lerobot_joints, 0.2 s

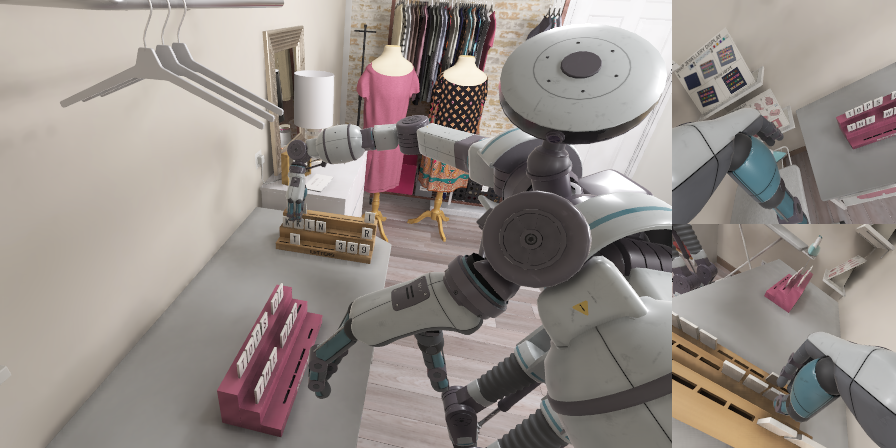R joints 102 70 -93 62 124 -75 -96, 668 -663 138, -2 -13 -99, 20 97 -13, 14, tips 21 40 153, 30 75 155, 5 75 155. L joints 33 79 30 140 84 -98 44, 459 380 495, -1 -1 -100, -100 1 1, 119, tips 21 14 152, 30 -130 154, 6 -130 154. Torso joints 458. Base. Camera 529 699 894, -1 -87 -50, -100 -2 5
{"right_j1.pos": 101.6, "right_j2.pos": 70.2, "right_j3.pos": -92.9, "right_j4.pos": 61.6, "right_j5.pos": 124.4, "right_j6.pos": -74.6, "right_j7.pos": -96.0, "right_grip.pos": 12, "right_thumb_x.pos": 21.3, "right_thumb_y.pos": 40.4, "right_thumb_z.pos": 153.4, "right_index_x.pos": 29.5, "right_index_y.pos": 75.1, "right_index_z.pos": 155.0, "right_middle_x.pos": 5.4, "right_middle_y.pos": 74.9, "right_middle_z.pos": 154.8, "left_j1.pos": 33.4, "left_j2.pos": 78.6, "left_j3.pos": 29.7, "left_j4.pos": 140.3, "left_j5.pos": 84.5, "left_j6.pos": -97.8, "left_j7.pos": 44.3, "left_grip.pos": 100, "left_thumb_x.pos": 21.4, "left_thumb_y.pos": 13.5, "left_thumb_z.pos": 151.9, "left_index_x.pos": 29.9, "left_index_y.pos": -129.6, "left_index_z.pos": 153.6, "left_middle_x.pos": 5.8, "left_middle_y.pos": -130.1, "left_middle_z.pos": 154.5, "t1.pos": 458.3, "forward.pos": 0.0, "left.pos": 0.0, "turn_left.pos": 0.0}

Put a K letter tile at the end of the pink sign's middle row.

{"right_j1.pos": 100.4, "right_j2.pos": 69.9, "right_j3.pos": -92.6, "right_j4.pos": 60.9, "right_j5.pos": 124.7, "right_j6.pos": -73.9, "right_j7.pos": -96.9, "right_grip.pos": 4, "right_thumb_x.pos": 21.4, "right_thumb_y.pos": 45.4, "right_thumb_z.pos": 153.4, "right_index_x.pos": 29.5, "right_index_y.pos": 69.1, "right_index_z.pos": 155.0, "right_middle_x.pos": 5.4, "right_middle_y.pos": 68.9, "right_middle_z.pos": 154.8, "left_j1.pos": 33.4, "left_j2.pos": 78.5, "left_j3.pos": 29.8, "left_j4.pos": 140.4, "left_j5.pos": 84.5, "left_j6.pos": -97.9, "left_j7.pos": 44.3, "left_grip.pos": 100, "left_thumb_x.pos": 21.4, "left_thumb_y.pos": 13.5, "left_thumb_z.pos": 151.9, "left_index_x.pos": 29.9, "left_index_y.pos": -129.6, "left_index_z.pos": 153.6, "left_middle_x.pos": 5.7, "left_middle_y.pos": -130.1, "left_middle_z.pos": 154.5, "t1.pos": 458.4, "forward.pos": 0.0, "left.pos": -0.2, "turn_left.pos": 0.0}
